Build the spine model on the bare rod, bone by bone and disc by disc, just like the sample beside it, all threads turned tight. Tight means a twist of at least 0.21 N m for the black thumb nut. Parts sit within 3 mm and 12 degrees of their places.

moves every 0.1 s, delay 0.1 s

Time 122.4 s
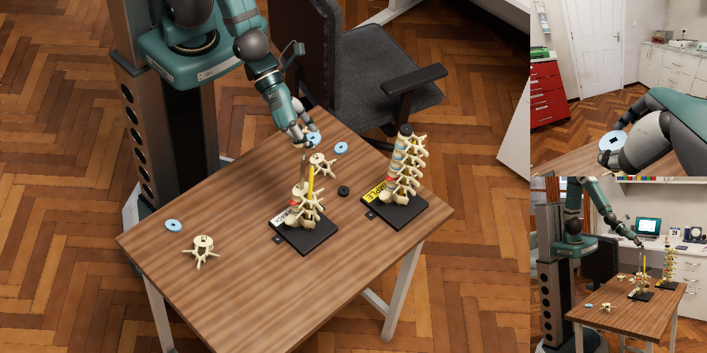C551 R525780501565575489486498401020t516522624i515570626m506544566e461677585

R493506493t500507499i500494499
R497504498t500505499i500496499m500499501
Rm500499502
hold
Rm500500502
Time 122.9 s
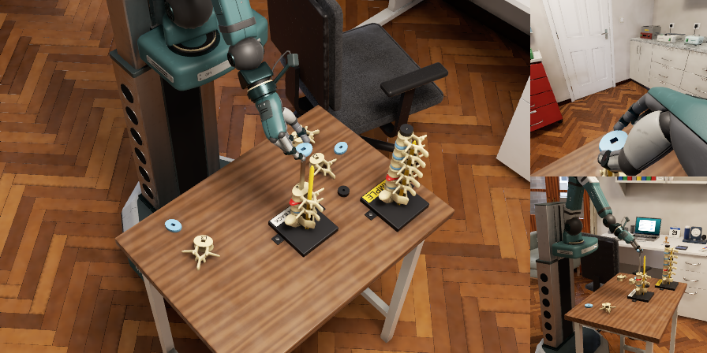C551 R521782497566574486480500402020t516522624i515570625m506544566e462678581

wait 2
R501500499
R501502499
R501504499
R500505500
R500503500
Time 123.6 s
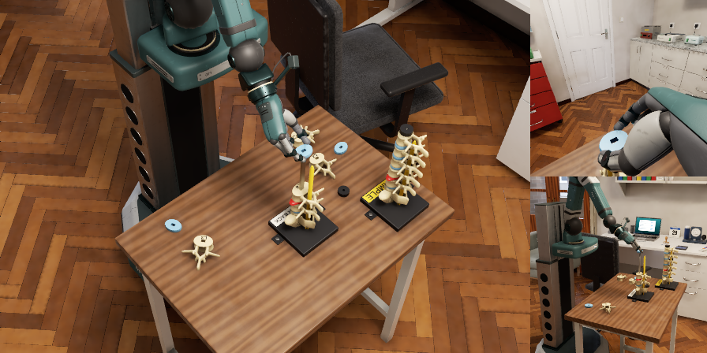C551 R522783497566574486480500402020t516522624i515570625m507544568e463678580

R500502500
hold
hold
hold
R500502500
R500505500500499502500
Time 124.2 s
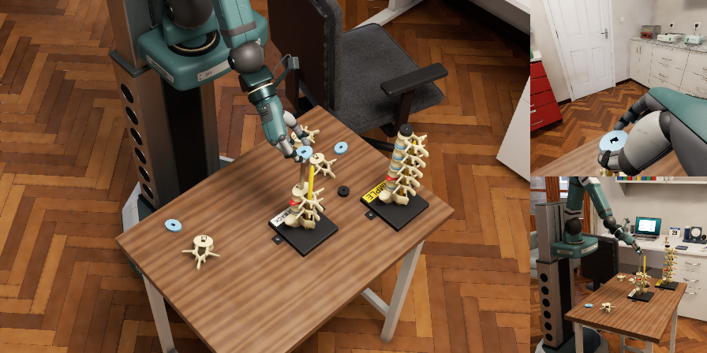C551 R522784497566574486480500402020t516522624i515570625m507544568e463678579

R501508499501497505500
R501511499501496506500
R501515500501497504500
R500519500
R500526500
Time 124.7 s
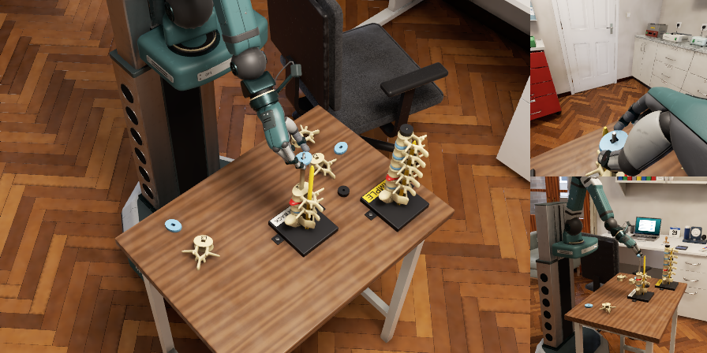C551 R522791497561579490484500401020t516522624i515570625m507544568e467680574

R500532500500500500500
R500536500
R499537500
R499533500
R499527500
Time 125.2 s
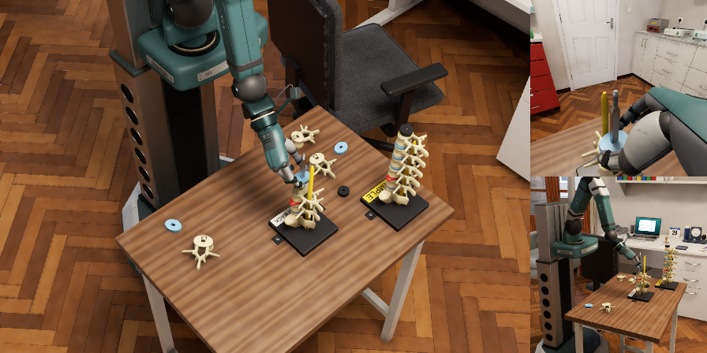C551 R522808497561579490484500401020t516522624i515570625m506544568e474686560

R500517500
R500509500
hold
R499501500
hold
